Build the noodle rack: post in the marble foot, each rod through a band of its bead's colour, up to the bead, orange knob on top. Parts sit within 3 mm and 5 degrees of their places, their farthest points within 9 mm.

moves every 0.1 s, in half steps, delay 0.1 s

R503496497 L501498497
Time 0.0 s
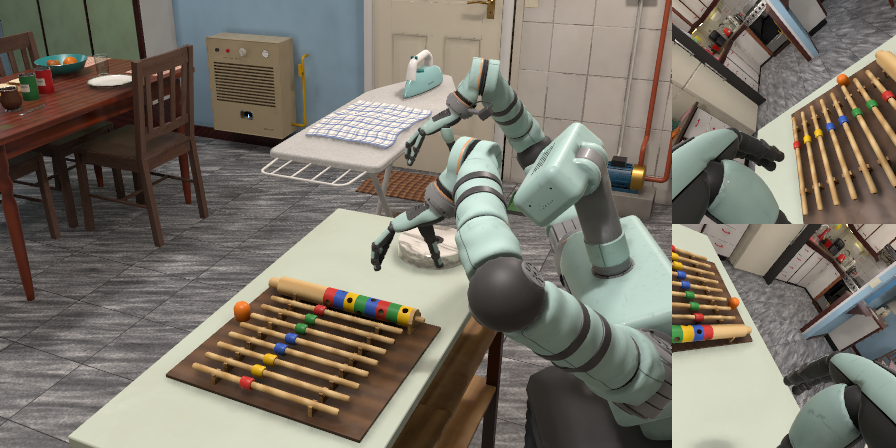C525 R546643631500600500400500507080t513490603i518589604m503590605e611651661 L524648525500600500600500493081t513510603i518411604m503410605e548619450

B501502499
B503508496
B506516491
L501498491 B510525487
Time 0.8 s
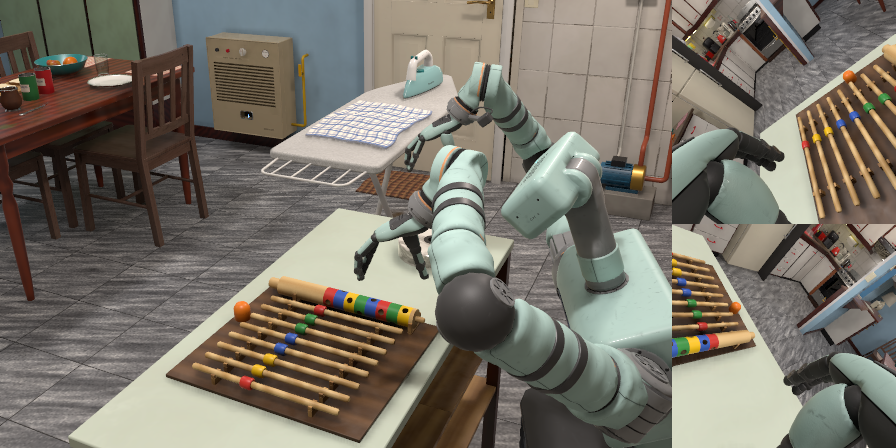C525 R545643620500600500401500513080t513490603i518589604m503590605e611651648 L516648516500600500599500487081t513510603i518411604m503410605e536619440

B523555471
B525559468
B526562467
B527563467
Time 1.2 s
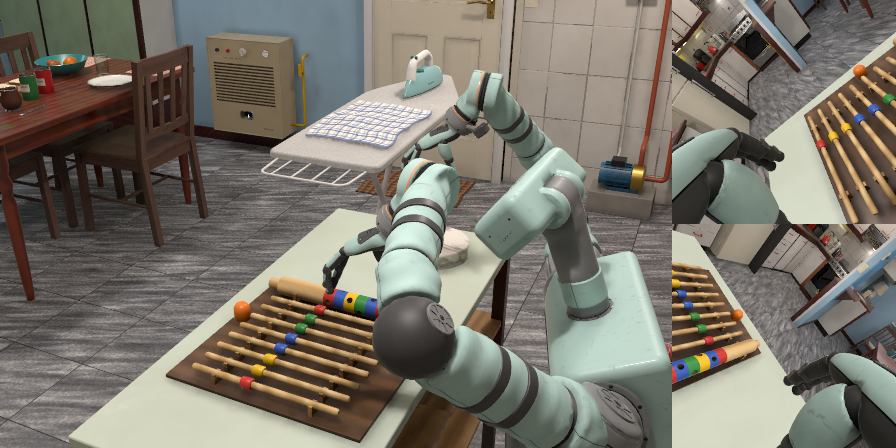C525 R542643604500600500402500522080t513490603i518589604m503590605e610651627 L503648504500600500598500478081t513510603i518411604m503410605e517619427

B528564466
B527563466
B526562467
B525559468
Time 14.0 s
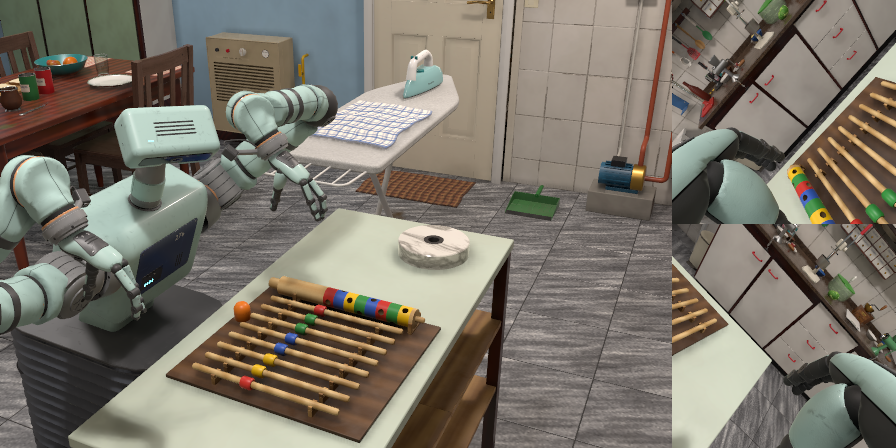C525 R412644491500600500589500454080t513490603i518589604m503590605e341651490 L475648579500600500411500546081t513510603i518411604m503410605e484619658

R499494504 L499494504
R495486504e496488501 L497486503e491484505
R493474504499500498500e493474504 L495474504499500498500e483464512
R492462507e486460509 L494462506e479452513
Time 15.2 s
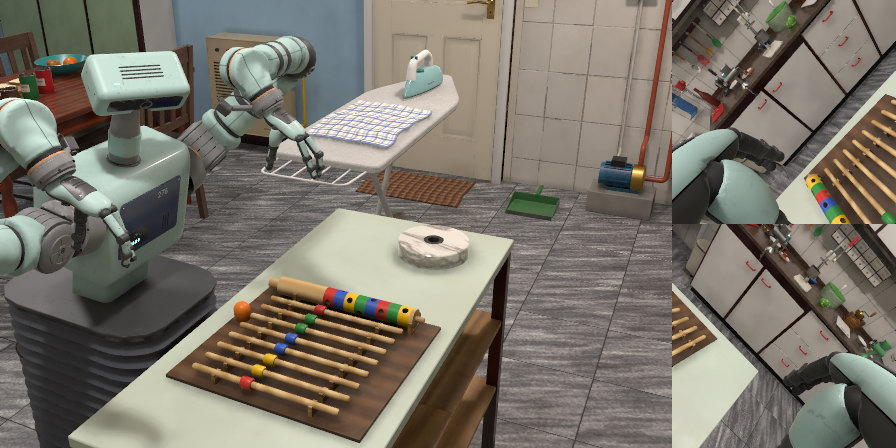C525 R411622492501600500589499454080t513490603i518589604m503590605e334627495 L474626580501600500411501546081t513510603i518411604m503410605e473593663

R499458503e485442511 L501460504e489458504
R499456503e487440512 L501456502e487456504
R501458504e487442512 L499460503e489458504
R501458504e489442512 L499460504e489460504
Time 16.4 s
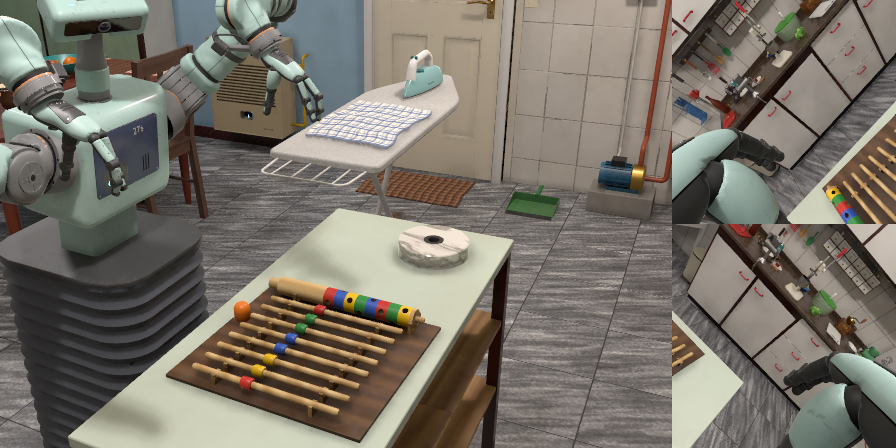C525 R412595492501600500589500454080t513490603i518589604m503590605e326586503 L475599580501600500411500546081t513510603i518411604m503410605e464563665

R501468502e493444513 L501468502e495464497
R501476502500500500500e493450511 L501476502e496468499
R501486502e496468508 L501488502e499482498
L501496504501500502500e499496498
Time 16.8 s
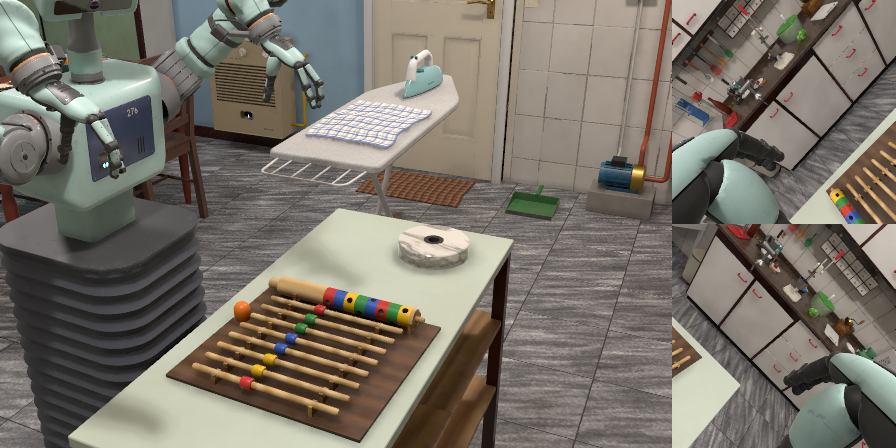C525 R413589492500600500589500454080t513490603i518589604m503590605e324573507 L475594579501600500411500546081t513510603i518411604m503410605e462554665

hold
R499496503
hold
R497494505
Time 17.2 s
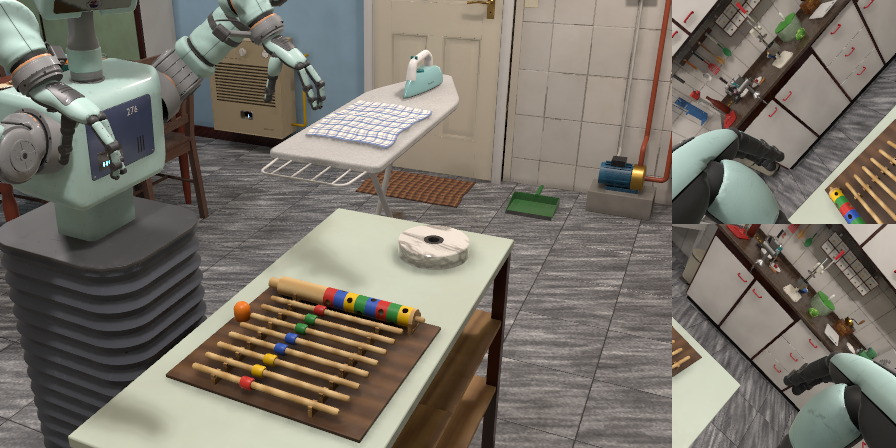C525 R413590491500600500589500454080t513490603i518589604m503590605e324574506 L476594579499600501411499546081t513510603i518411604m503410605e462555665

L497494503
L502498499498502501500
L508506493496508501500
L516512484492512502500e529536497
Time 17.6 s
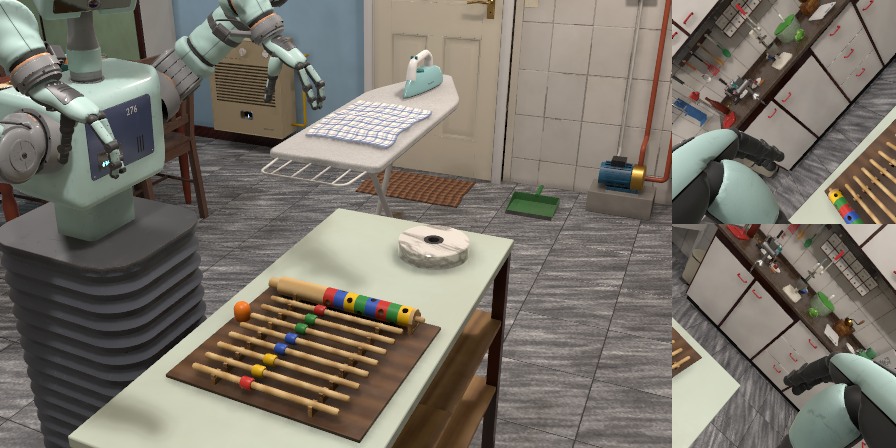C525 R413589492501600500589500454080t513490603i518589604m503590605e324574506 L476594579499600500412499547081t513510603i518411604m503410605e463555665

L525516480489516504500e539552496
L535524477487518504500e543566497
L547528477482518504500e546580500
L559534481480516502500e546592506
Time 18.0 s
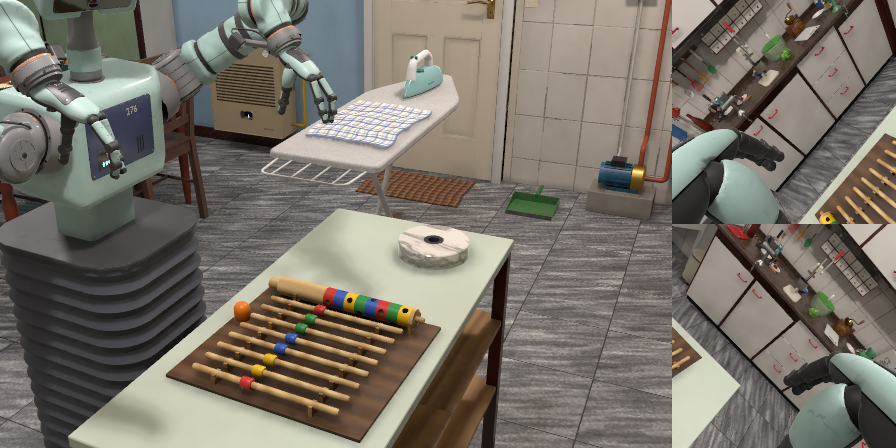C525 R413590491500600500589500454080t513490603i518589604m503590605e324574506 L483599573496600492418501558081t513510603i518411604m503410605e470565664

L575540491477514501500e545608515
Re501496502 L589548503475510500500e540620521
L607558521474504498500e531630530
L623572543477496493500e518634538
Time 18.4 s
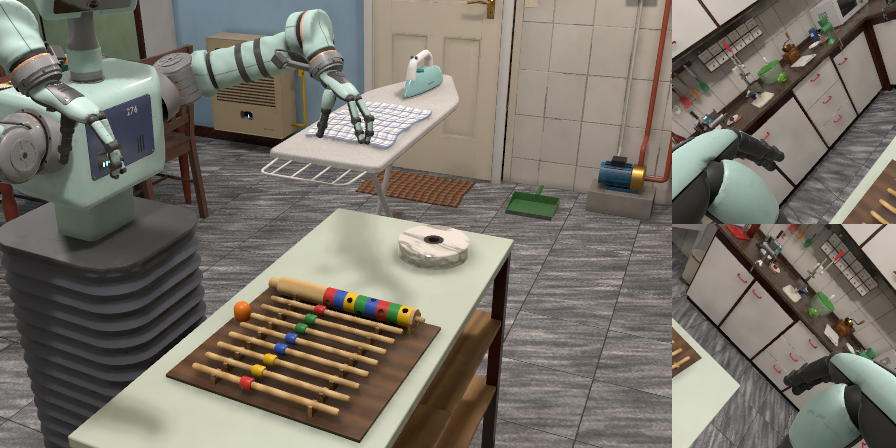C525 R413589491501600500589500454080t513490603i518589604m503590605e324574506 L501609571493597475424511564081t513510603i518411604m503410605e479588667

L633586569480488490500e505636549
L635600596486482488500e490632556
L631614622493478485500e478626562
L619624645499474484500e466618565
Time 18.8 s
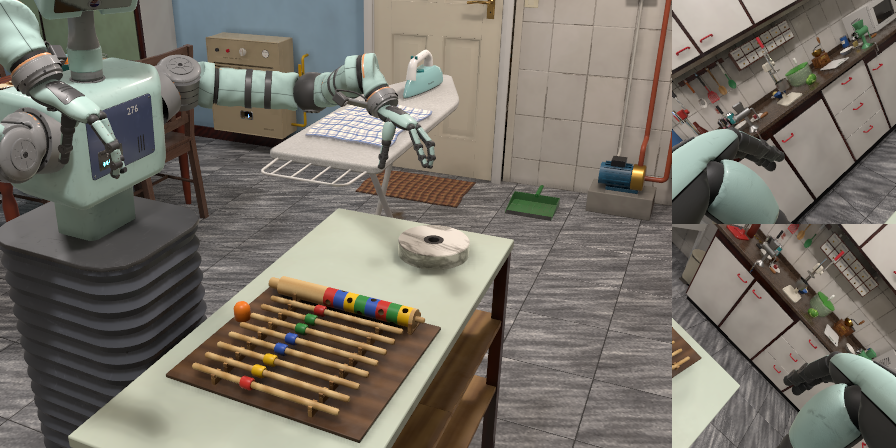C525 R413589491501600500589500454080t513490603i518589604m503590605e323574506 L530630587503593463420524555081t513510603i518411604m503410605e481617677

L602628663508470485500e457606564
L582626673514470485500e450590562
L561620674517472488500e447576557
L540606666520476490500e449560552
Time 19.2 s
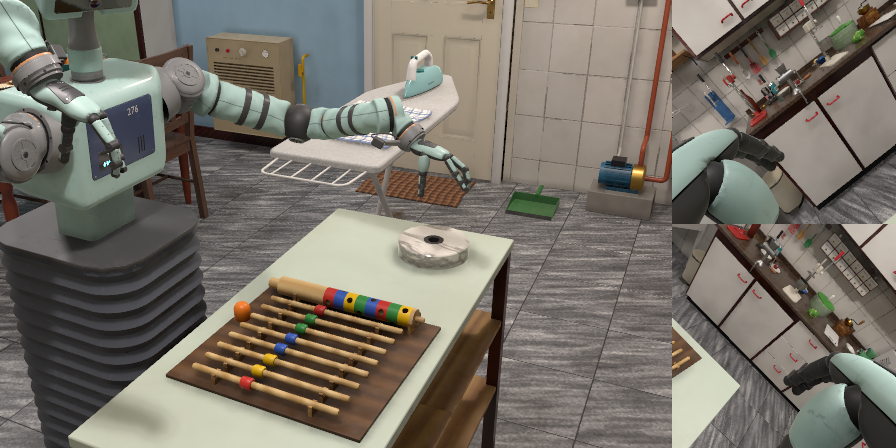C525 R413589492501600500589500454080t513490603i518589604m503590605e323574506 L552658623520594471413530539081t513510603i518411604m503410605e472640692

L523588646520480491500e454546542
L510568618519484494500e463534530
L504546587514488498500e475522520
L501524550508492499500e487514511
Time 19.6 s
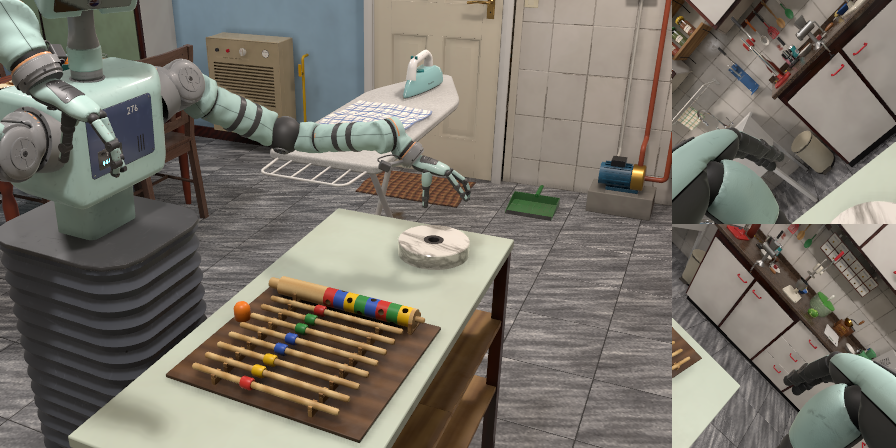C525 R413589492501600500589500454080t513490603i518589604m503590605e323573507 L557676653527595488410530531081t513510603i518411604m503410605e462650702

L498508520e495506504
L497500503502498499500
hold
hold
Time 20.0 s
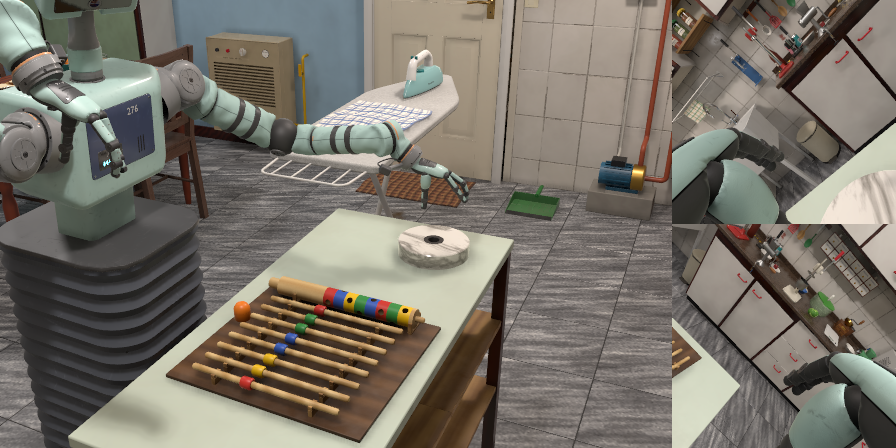C525 R413589492500600500589500454080t513490603i518589604m503590605e324573507 L557679657528596491409529529081t513510603i518411604m503410605e460652704

hold
hold
L498494501
L498492501
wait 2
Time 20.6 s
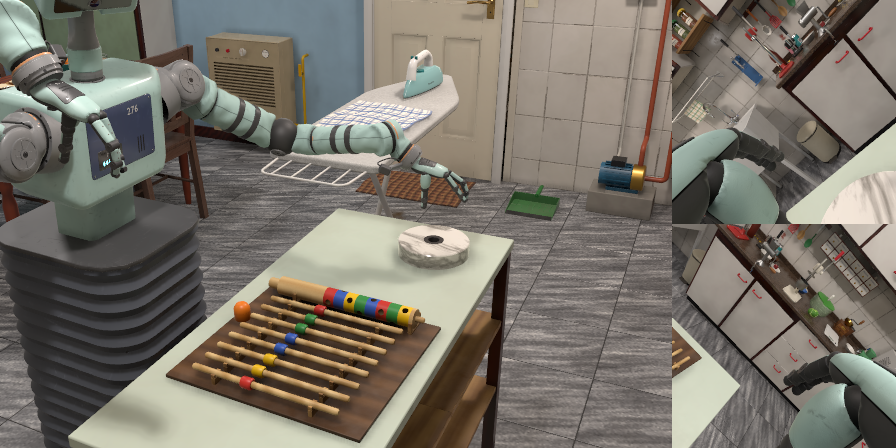C525 R413589492500600500589500454080t513490603i518589604m503590605e324573507 L557678657528596491409529529081t513510603i518411604m503410605e460652704

hold
L501508497i500502501
L508524491t500490503i500506502m500504501
L515542487t500498501i500502501m500502500
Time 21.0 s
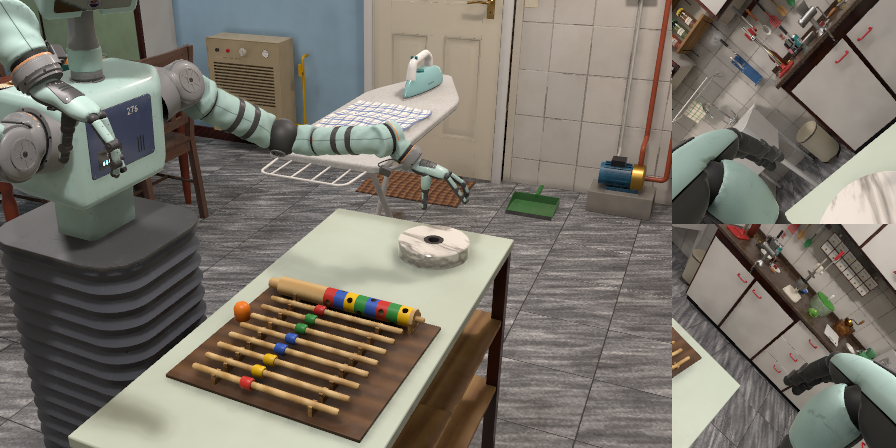C525 R413589492500600500589500454080t513490603i518589604m503590605e324573507 L557680657528596491409529529081t513510603i518412605m503410605e460652703

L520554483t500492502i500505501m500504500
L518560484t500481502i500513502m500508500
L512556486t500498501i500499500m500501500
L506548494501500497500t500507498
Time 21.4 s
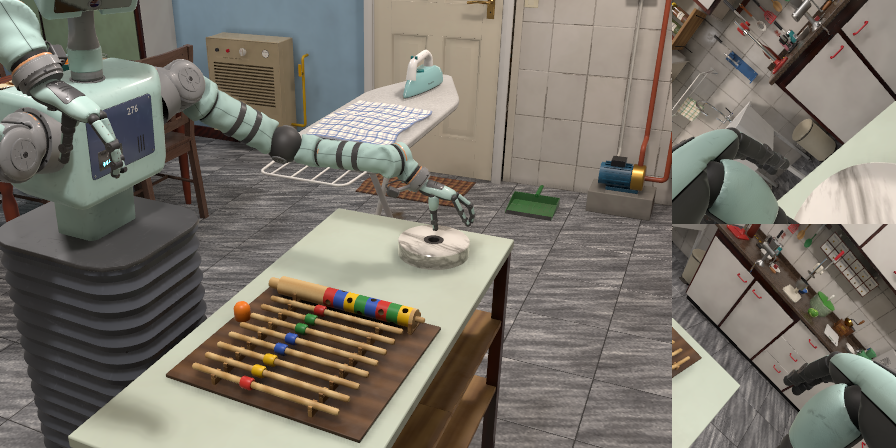C525 R413589492500600500589500454080t513490603i518589604m503590605e324573507 L562693653527596491409529529063t513496606i518425608m504417606e462654696

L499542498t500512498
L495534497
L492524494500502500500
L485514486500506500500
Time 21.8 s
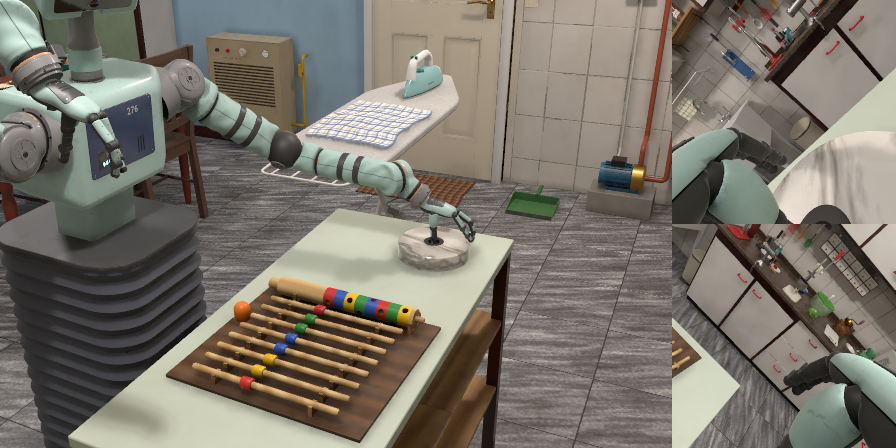C525 R413589492500600500589500454080t513490603i518589604m503590605e324574507 L562702651528595491409530530078t516506605i518416606m503415606e462657692

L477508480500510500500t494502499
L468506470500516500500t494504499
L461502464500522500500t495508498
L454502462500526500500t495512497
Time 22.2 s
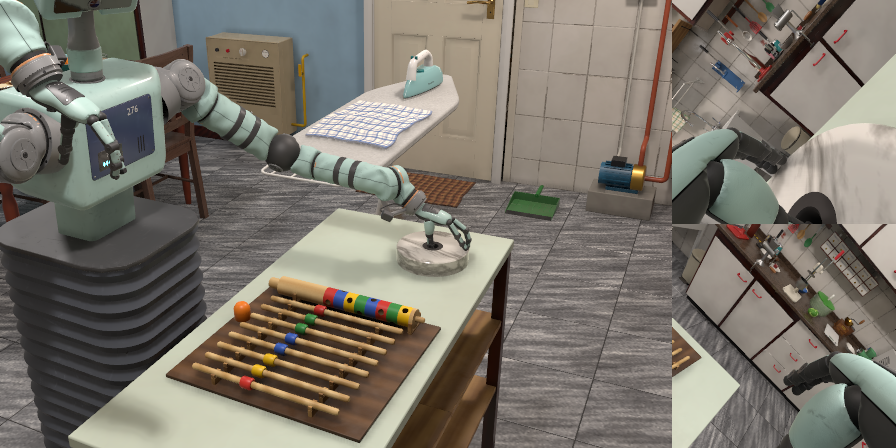C525 R413589491500600500589500454080t513490603i518589604m503590605e323574506 L557703644527596489412530538070t514498606i518415606m503415606e460658691

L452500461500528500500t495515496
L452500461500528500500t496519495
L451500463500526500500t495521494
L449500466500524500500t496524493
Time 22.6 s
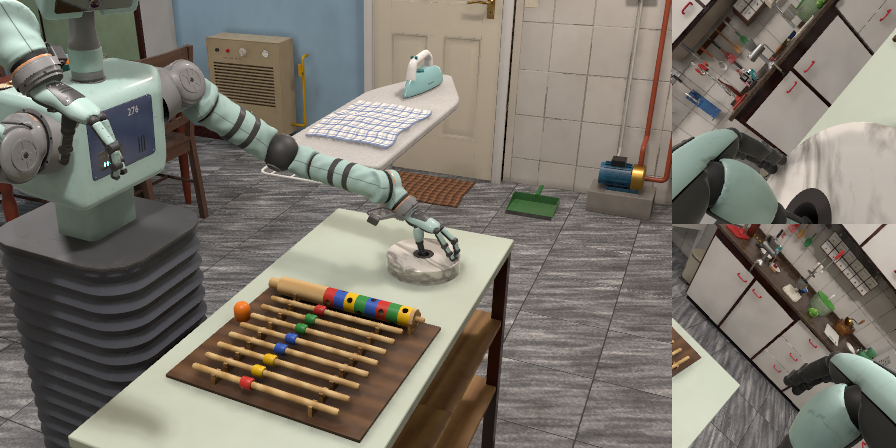C525 R413590491500600501589500454080t513490603i518589604m503590605e323574506 L549703633525596484421529554067t511494607i518415606m503415606e459659694

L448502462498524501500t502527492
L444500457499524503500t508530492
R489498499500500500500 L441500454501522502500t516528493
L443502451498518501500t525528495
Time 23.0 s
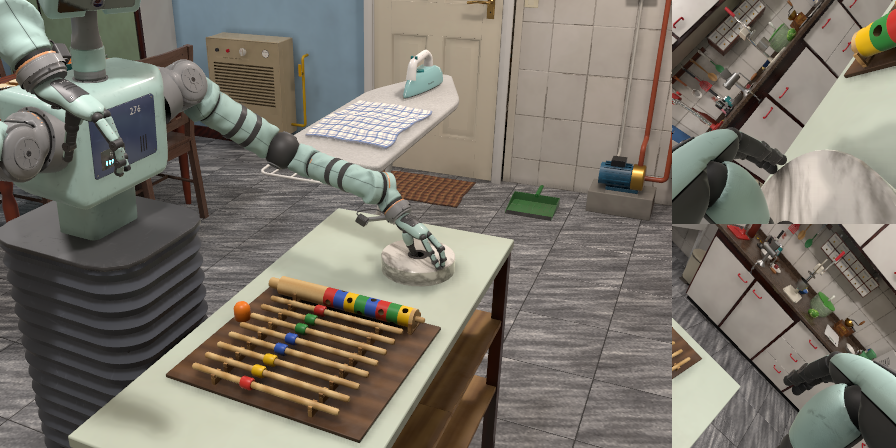C525 R414589493500600500589500454080t513490603i518589604m503590605e324574506 L541703626521596480433529568073t487500600i518415606m503415606e459658695

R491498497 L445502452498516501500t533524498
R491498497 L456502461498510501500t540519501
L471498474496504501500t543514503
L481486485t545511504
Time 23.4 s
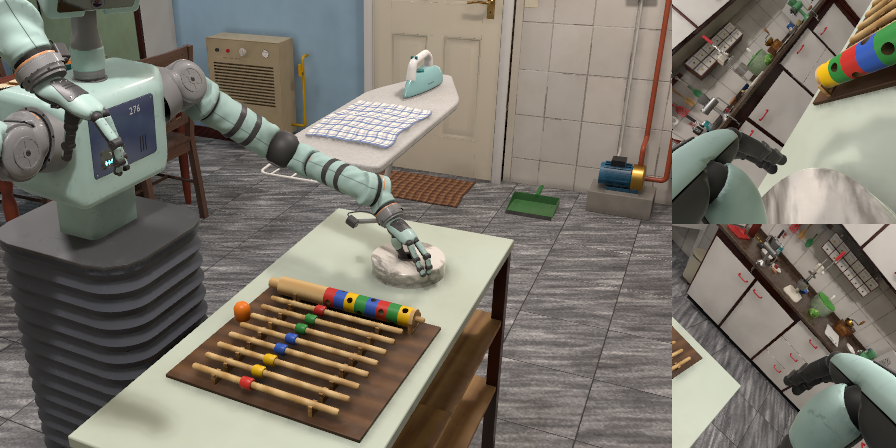C525 R414589493500600500589500454080t513490603i518589604m503590605e324574506 L534703619519596478444529578081t483513594i518415606m503415606e460657695

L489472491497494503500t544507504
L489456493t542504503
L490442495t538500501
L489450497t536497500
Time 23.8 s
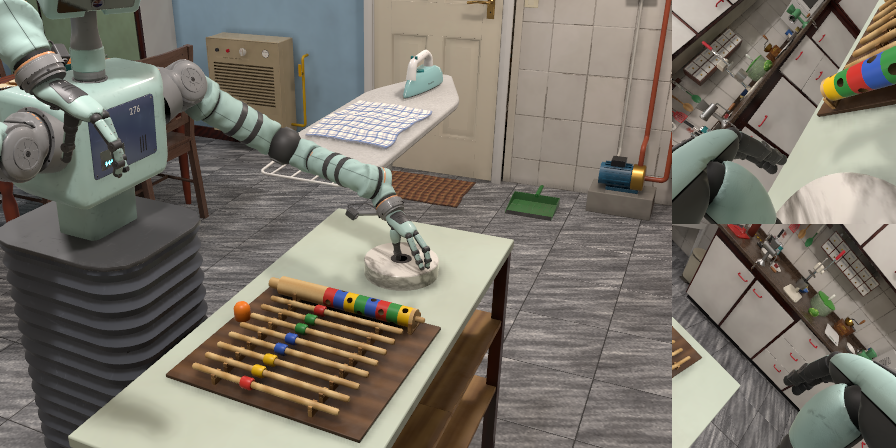C525 R413589492500600500589500454080t513490603i518589604m503590605e323574506 L533696618517596477445529578081t514518600i518415606m503415606e461655697

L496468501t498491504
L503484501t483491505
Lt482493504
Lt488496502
